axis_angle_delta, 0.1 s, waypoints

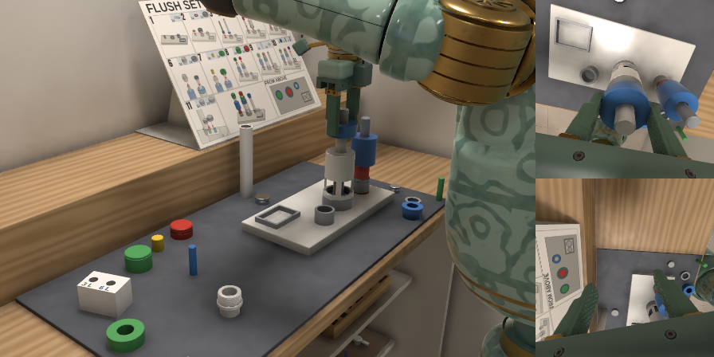R 560 -148 298, -1 0 -100, -88 -47 1, 68. L 390 62 187, 0 0 -100, 20 -98 0, 53. Base. Camera -264 810 483, 70 -61 -38, -66 -75 1

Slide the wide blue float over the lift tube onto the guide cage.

right position: -0.1 0.0 0.0
left position: 0.0 0.0 -3.1; rotation: -0.95 0.25 0.18 0.4; gripper: 4.3
base: 0.0 0.0 0.0
